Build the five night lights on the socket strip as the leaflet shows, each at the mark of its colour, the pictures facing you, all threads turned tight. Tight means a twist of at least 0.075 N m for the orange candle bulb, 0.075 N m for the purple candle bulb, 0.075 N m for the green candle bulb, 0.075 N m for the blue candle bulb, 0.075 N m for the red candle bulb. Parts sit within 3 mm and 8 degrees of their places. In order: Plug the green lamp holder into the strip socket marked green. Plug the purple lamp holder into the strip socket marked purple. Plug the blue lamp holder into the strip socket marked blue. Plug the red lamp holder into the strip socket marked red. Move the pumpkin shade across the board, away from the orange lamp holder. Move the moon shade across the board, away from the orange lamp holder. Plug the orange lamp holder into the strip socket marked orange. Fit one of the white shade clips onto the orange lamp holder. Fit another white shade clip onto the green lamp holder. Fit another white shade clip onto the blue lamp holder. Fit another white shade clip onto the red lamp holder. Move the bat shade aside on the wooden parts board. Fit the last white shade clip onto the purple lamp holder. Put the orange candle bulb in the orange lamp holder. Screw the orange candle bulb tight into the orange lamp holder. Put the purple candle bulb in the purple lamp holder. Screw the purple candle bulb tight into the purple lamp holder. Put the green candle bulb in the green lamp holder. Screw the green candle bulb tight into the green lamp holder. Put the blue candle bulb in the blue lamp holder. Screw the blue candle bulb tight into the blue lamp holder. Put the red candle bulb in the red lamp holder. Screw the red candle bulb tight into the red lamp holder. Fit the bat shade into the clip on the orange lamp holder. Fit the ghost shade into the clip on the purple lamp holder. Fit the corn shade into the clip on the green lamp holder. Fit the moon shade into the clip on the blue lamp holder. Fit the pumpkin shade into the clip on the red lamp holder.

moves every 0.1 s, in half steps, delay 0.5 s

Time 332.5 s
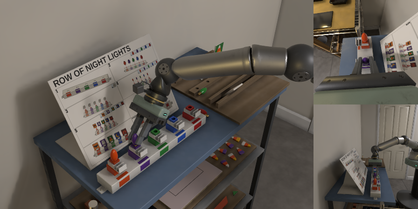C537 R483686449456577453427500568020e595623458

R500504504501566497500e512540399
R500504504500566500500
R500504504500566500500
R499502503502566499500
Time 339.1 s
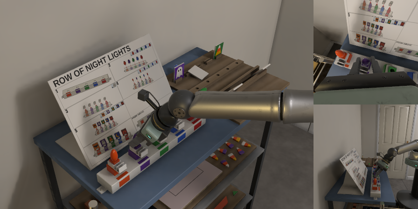C537 R482686451439577520531500595030e604626416

R501498497498414501500
R502498499497424499500
R503502503499442498500
R506504504500464500486
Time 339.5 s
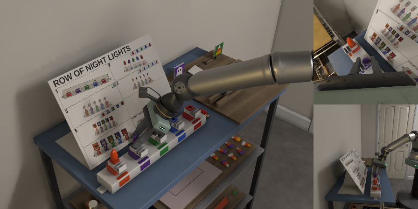C537 R482687450439577483473500596030e602611436

R504504500500484500500
hold
R500502500499498498500
hold
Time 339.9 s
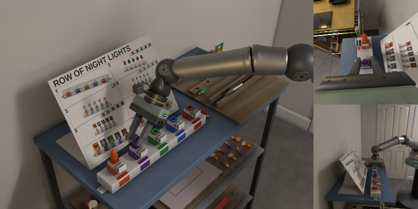C537 R482686449458577451424500565030e595622458

hold
hold
hold
R500500500500510500500
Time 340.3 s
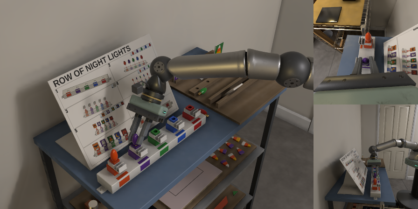C537 R483686449464577447417499556020e593631463

R500500500500522500500
R500500500500538500500
R498502501500552500500e527424436
R499502503500562500500
R499502503499564498500
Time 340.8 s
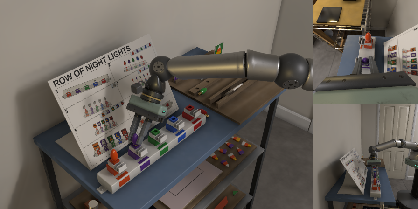C537 R483686449465577447417500555020e592633464

R500502504499566498500
R501502504501566497500
R501504502501566497500
R500504504500566500500e513538401
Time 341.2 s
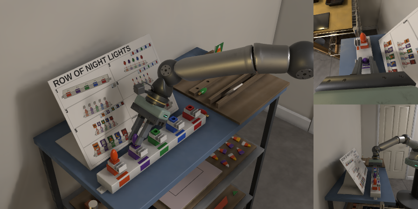C537 R483686449451576458435500576020e597618454

R500504504500566500500
R500504504502566499500
R500502504502566499500
R501502502500564500500
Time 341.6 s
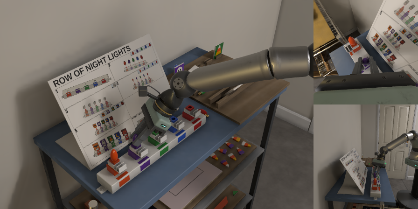C537 R482686450437577487479500598020e602610438

R501502502500562500500
R501502502502558499500
R500502500503544501500
R500502500501528502510
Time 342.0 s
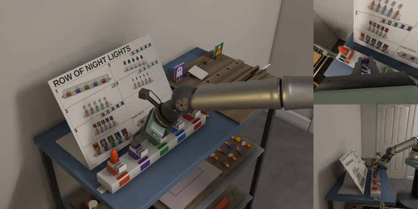C537 R482686451439577518529500596020e604622418

R500502500498514501500
R500502500500502500500
R499500498500486500500
R499498498500470500500
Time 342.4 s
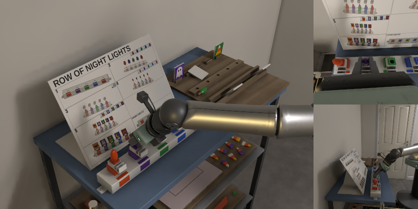C537 R483686452454577544569500572020e600639418

R497498499499450498500e531452454
R497500497499432498500
R499502498500426500500
R501502497500426500500
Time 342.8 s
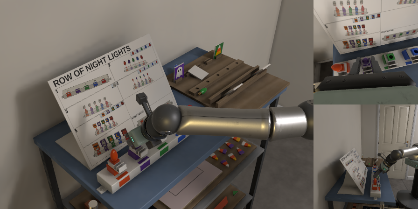C537 R483686452460576550578500563030e597643423

R500500496500426500500
R500498496500424500500e490432602
R500496494500420500500
R500498494500414500500
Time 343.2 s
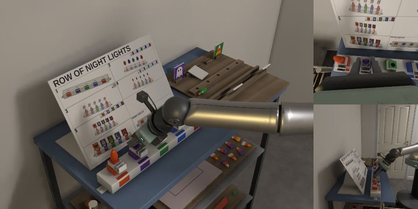C537 R482686451445577532551500586030e603632415

R499496498498412501500
R502498499497414499500
R502500499499424498500
R503502503500444500500
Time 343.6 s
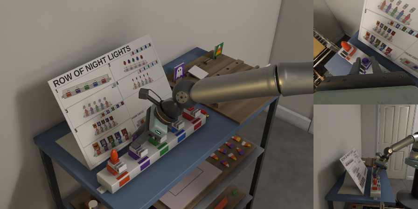C537 R482687451436577503504500600030e603613431

R506504504500464500487
R504502500499482498500
hold
hold
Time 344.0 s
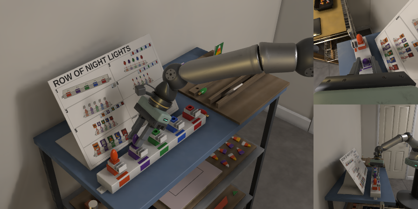C537 R482686449450577460437500578030e597617454

hold
R500502500500500500496
hold
hold
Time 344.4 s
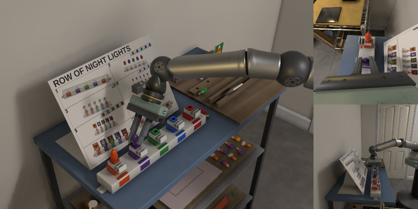C537 R483686449464577447417500556020e593632464

R500502500500510500500
R498504501498522501500e511450468
R498504501500538500500
R498504501501552497500
R499504503502560499500
R500504504500564500500
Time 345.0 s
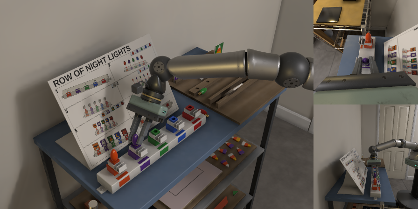C537 R483686449464577447417500556020e592632464

R500504504499566498500
R500506504501566497500e519494411
R500506504501566497500
R501506504499566498500
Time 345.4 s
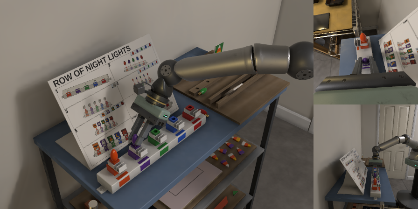C537 R483686449453576455431500572020e596618455

R500506504499566498500
R500506504502566499500
R501506504502566499500
R501504502502564499500
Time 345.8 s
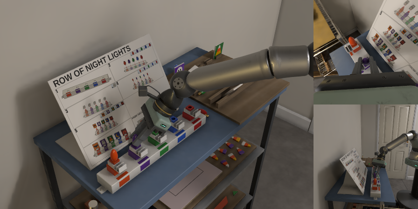C537 R482686450438576482473500596020e602610438

R501504502500562500500
R501504502500558500500
R500504500500544500500
R500504500500530500510
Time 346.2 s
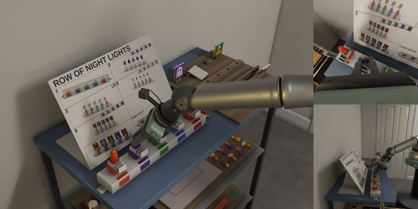C537 R482686451439577518528501596020e604621419

hold
R500504500500504500500
hold
R499500498500498500500
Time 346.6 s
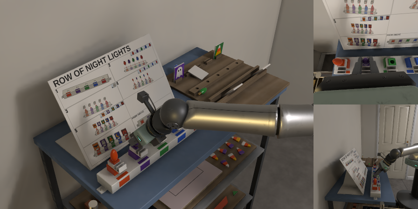C537 R483686452453577544569500573020e600638417

R499500498500486500500
R499500498500470500500e521476453
R497498499500450500500
R497498499500434500500
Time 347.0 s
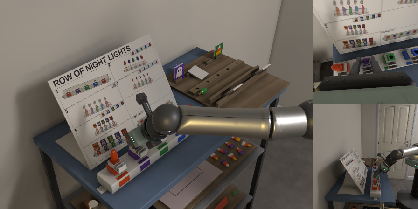C537 R483687452460577550578500563030e597642423

R501500497500428500500
R500502496500426500500e507404551
R499502496500424500500
R500500496500422500500
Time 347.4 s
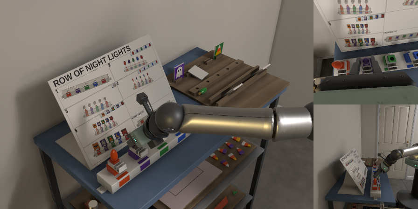C537 R483687451455577545570500571030e600640418

R500496496500420500500e484458613
R500496496500416500500
R499498496500412500500
R500498500498414501500
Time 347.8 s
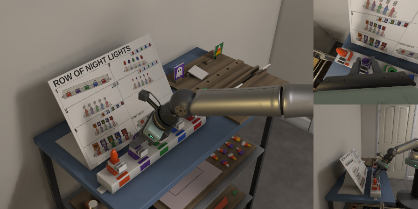C537 R482687451438577516525500597030e604621420

R502500499497422499500
R503502501499442498500
R506504504500464500487
R505502502500484500500
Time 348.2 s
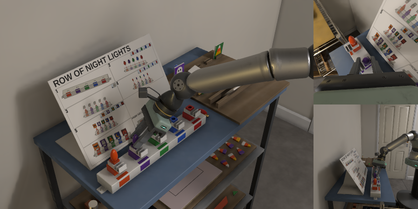C537 R483687450438577483473500596030e601611443

hold
hold
hold
R500502500499500498496
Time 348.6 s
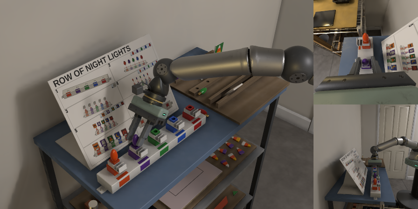C537 R482686449461577449421500561030e593627461

hold
hold
R500502500500508500500
R500502500500520500500
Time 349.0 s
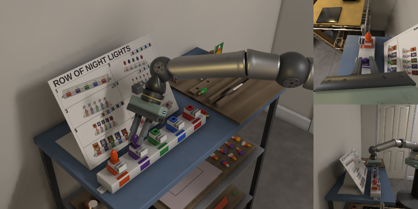C537 R483686449464576447417500556020e592632464

R500502500500538500500e521424449
R499502503500552500500
R499502503502560499500
R499502503501564497500
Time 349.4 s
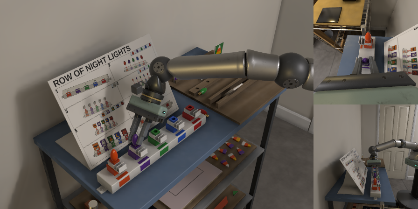C537 R483686449464576447417500556020e592633464

R499502503499566498500
R501504504499566498500
R501504504499566498500e517512405
R501504504502566499500
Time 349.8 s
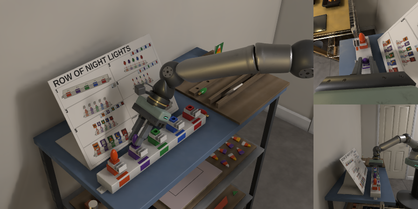C537 R483686449451576458435500576020e596618455

R501504504502566499500
R501504504499566498500
R501504504499566498500
R501504502502566499500
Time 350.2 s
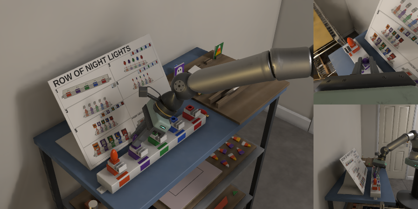C537 R482686450436576490485500599020e602610439

R501502502502562499500
R500504500500556500500
R500504500501544502500
R502504499501528502510
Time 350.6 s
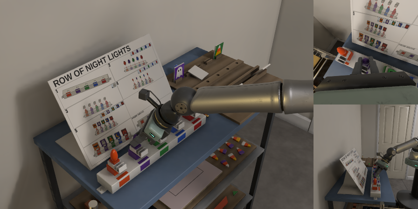C537 R483686451440577521534501594020e604621419

R502504499500514500500
hold
hold
R499500498498498501500
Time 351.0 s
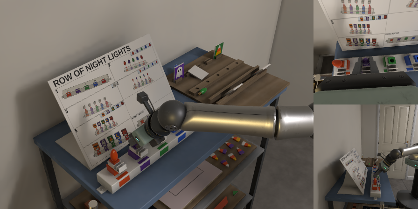C537 R483686452455577546572500570020e600638417

R497498499498486501500
R497498499500470500500e520478458
R499498496500450500500
R497500497500434500500
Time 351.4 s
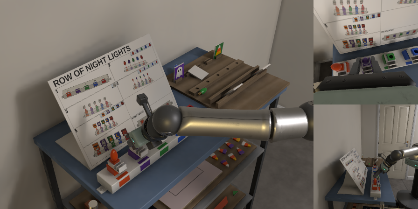C537 R483687452460576550578500563030e597643422

R499500498500428500500
R501502497502426499500
R500502496502424499500
R500500496500422500500e490430607
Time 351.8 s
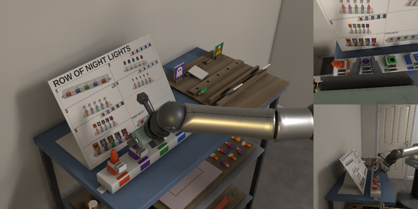C537 R483687452454577545570500571030e600640417

R500498496500420500500
R500496494500416500500
R500496496500412500500
R501498497499414498500
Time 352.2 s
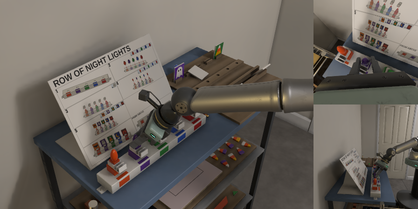C537 R482687451437577511518500598030e604620420

R502500499497422499500
R503504503497442499500
R506504504500464500487
R504502500500482500500
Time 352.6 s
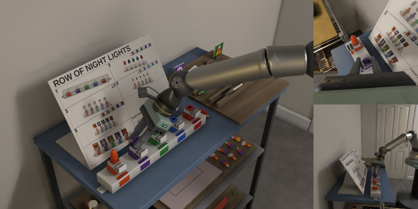C537 R482687449441577473458499591030e601611443

hold
hold
hold
R501502502502500499496
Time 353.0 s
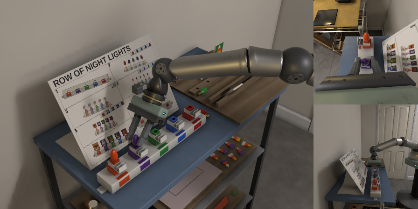C537 R482686449460576449421500561030e594627462

hold
hold
R501502502499512498500
R499502503499524498500
R498502501502538499500e520432452
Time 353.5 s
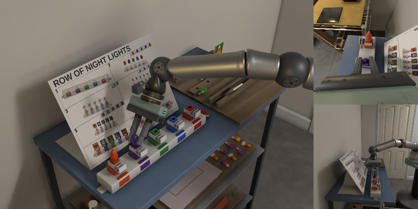C537 R483686449464576446417500555020e592632464

R499504503502552499500
R499504503500560500500
R500504504499564498500
R500504504501566497500e523472420
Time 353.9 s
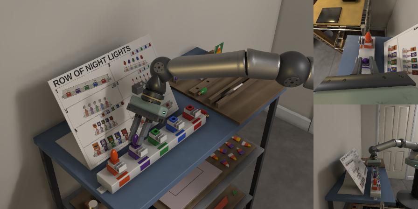C537 R483686449464576447417500556020e593629463

R501504504501566497500
R501506504501564497500
R501506504499564498500
R501506504500566500500
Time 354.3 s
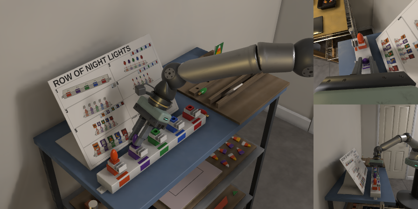C537 R482686449448576461440500580020e598614452

R501504504502566499500
R501504502501566497500
R501504502499566498500e487600462
R501504502500562500500
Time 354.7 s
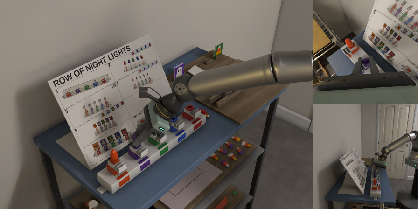C537 R482686450436577494491500600020e603611434

R502504499502556499500
R502504499502544499500
R502504499500528500510
R502504499500514500500
